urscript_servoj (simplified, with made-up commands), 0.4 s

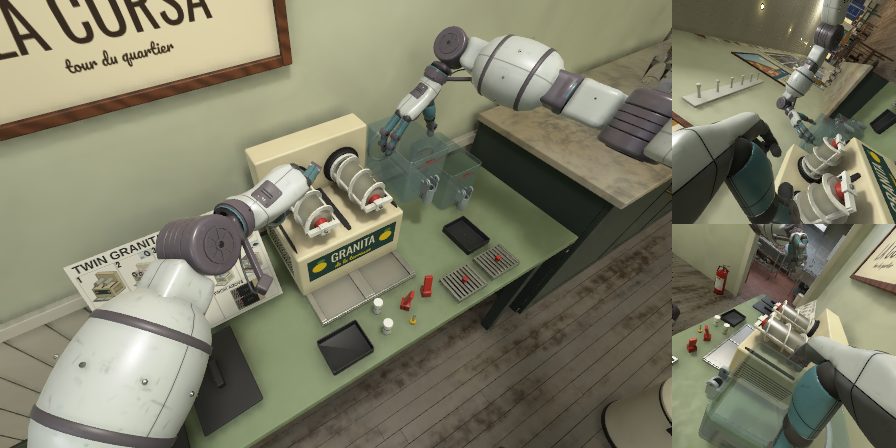R joints 74 37 -57 59 100 -84 -76, 797 -274 293, 1 0 -100, -1 100 0, 119, tips 21 -20 148, 30 137 149, 6 135 151. L joints 44 60 -40 117 93 -27 -50, 648 145 405, 56 -38 -74, -16 82 -54, 28, tips 24 -24 133, 25 -92 135, 8 -54 92. Torso joints 561. Base. Camera 189 301 869, 58 -31 -75, -50 -87 -2
right: servoj([1.2858, 0.6438, -0.9894, 1.0297, 1.7381, -1.4660, -1.3282])
right: rq_move(0)
right: set_thumb([0.021, -0.020, 0.148])
right: set_index([0.030, 0.137, 0.149])
right: set_middle([0.006, 0.135, 0.151])
left: servoj([0.7641, 1.0401, -0.7068, 2.0405, 1.6162, -0.4767, -0.8810])
left: rq_move(194)
left: set_thumb([0.024, -0.024, 0.133])
left: set_index([0.025, -0.092, 0.135])
left: set_middle([0.008, -0.054, 0.092])
set_torso([0.561])
set_base([0.000, 0.000, 0.0000])

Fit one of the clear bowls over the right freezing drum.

right: servoj([1.3372, 0.7188, -0.9653, 1.2048, 1.7726, -1.5243, -1.1779])
right: set_thumb([0.019, -0.001, 0.152])
right: set_index([0.029, 0.117, 0.155])
right: set_middle([0.006, 0.126, 0.153])
left: servoj([0.7639, 1.0429, -0.7069, 2.0454, 1.6113, -0.4751, -0.8749])
left: set_index([0.025, -0.092, 0.134])
set_base([0.000, 0.000, -0.0001])
